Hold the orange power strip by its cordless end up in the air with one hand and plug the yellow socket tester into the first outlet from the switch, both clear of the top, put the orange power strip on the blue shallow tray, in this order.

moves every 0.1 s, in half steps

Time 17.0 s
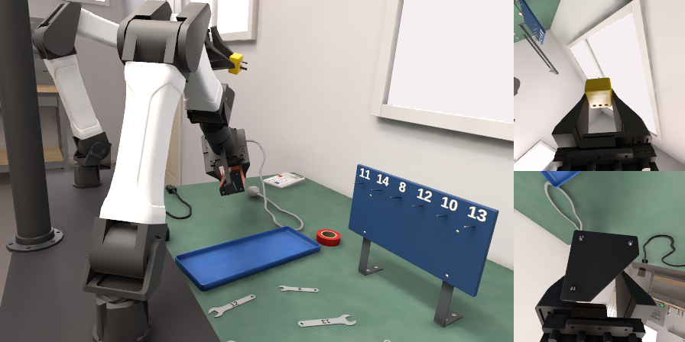C516 R489568472519559579403525505058 L488500512594494466530465589039

R529402477550544486500 L500496496504502498500
R530408473550546486500 L508504488506504498500
R530414468549548486500 L519518473506510500500
R530420462546548485500 L536536446509518501500
R528426458544548486500 L547554424511526500500
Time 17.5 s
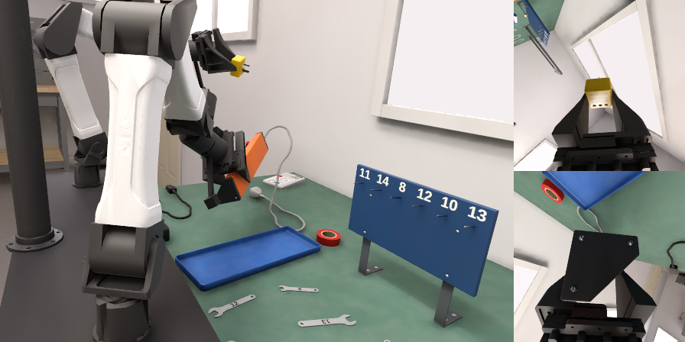C516 R492567460544549575411531533058 L490502509593495463533463587039

R528430452542550487500 L549568408513530501500
R529436449541552485500 L548572400515532500500
R529440445540552486500 L543570394516534498500
R529444445540550486500 L537566390516534496500
R526446442537550485500 L531566386516534496500
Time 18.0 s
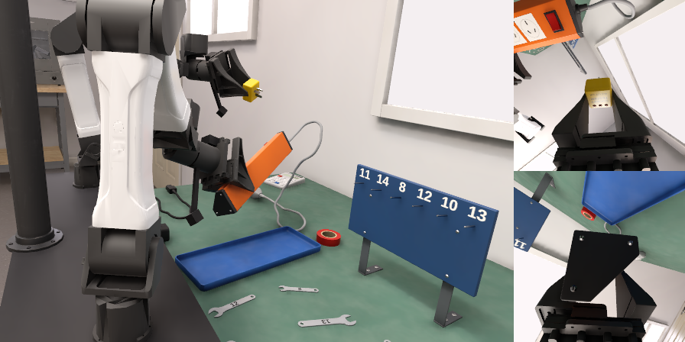C516 R496568442572537559430535563058 L500518487580501440554455571039

R526448442536552483500 L524566384514534497500
R528450441536552483500 L517566385514534497500
R527450439535552481500 L513564384514532497500
R527452435533552480500 L509562381513532495500
R526454431529550477500 L505558381513530495500
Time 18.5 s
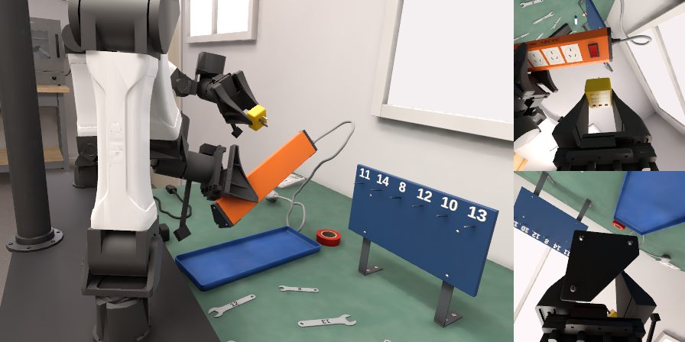C516 R500568426590526536457534583058 L504532463563506423569449552039

R525456429527548476500 L503552386511528495500
R522456437524542475500 L503542402508522494500
R519454451522534476500 L502530426507514495500
R517450467521524476500 L502516454
hold
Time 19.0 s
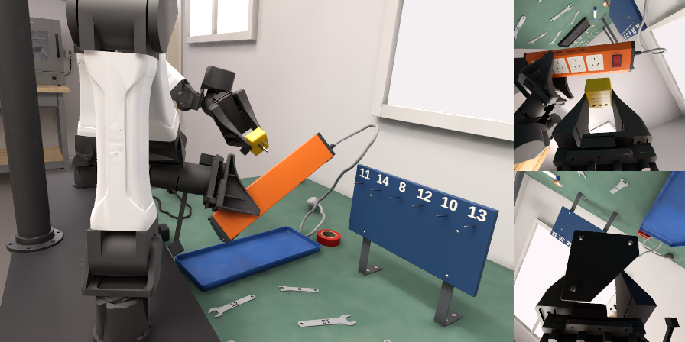C516 R503568414597519517477533592058 L505541444551510415575445538039

L502500490500502496500
L503498497
hold
hold
hold
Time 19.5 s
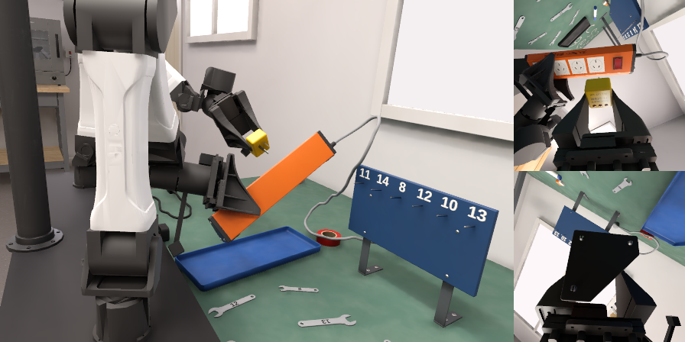C516 R503568413597519517478532592058 L505542443551510415574445538039

hold
hold
hold
hold
hold
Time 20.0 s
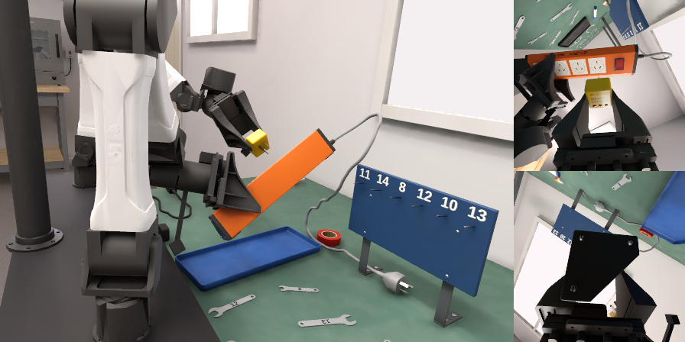C516 R503568413597519517478533592058 L505542443551510415574445538039

hold
hold
R509448507520512481500
hold
hold
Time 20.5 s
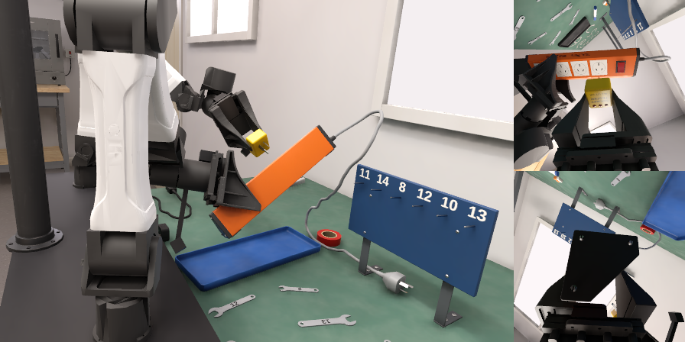C516 R503568413597518516479534592058 L505542443551510415574445538039

hold
L504500494
L509504490498502494500
L515510483494502492500
L519514479494500490500
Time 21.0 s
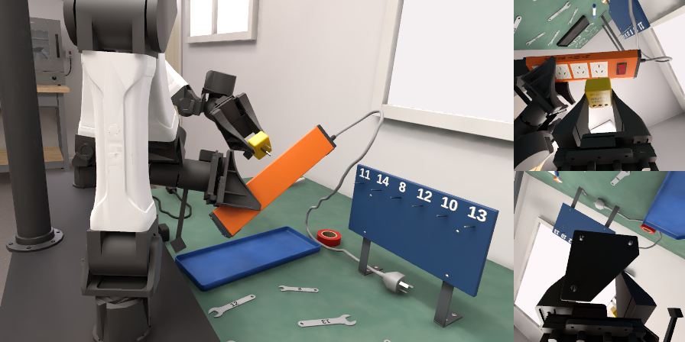C516 R503567413597518516479533592058 L507543441551508414573444539039

L522516476494500490500
L522514474494502490500
L520510475494502492500
L517504478495500493500
L516496481496500495500
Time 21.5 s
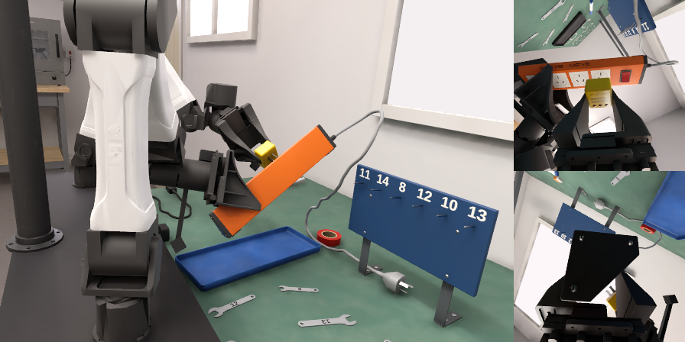C516 R503567413597518516479533592058 L511547436551502414571443541039

L513490484
hold
hold
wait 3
L508490492498500494500
L511488489
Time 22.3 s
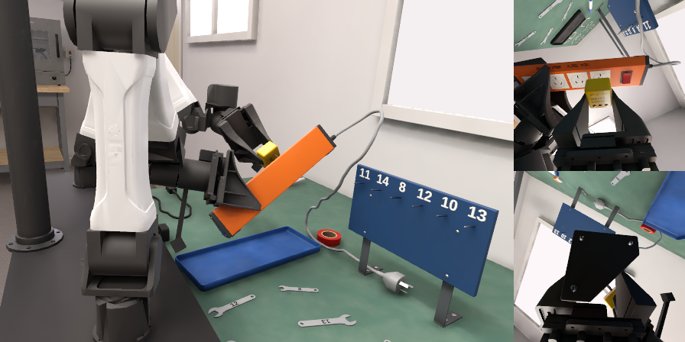C516 R503567413597518516479533592058 L512546435551501414571443541039

L512488486500498494500
L512488486500498494500
hold
hold
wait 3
L507492495
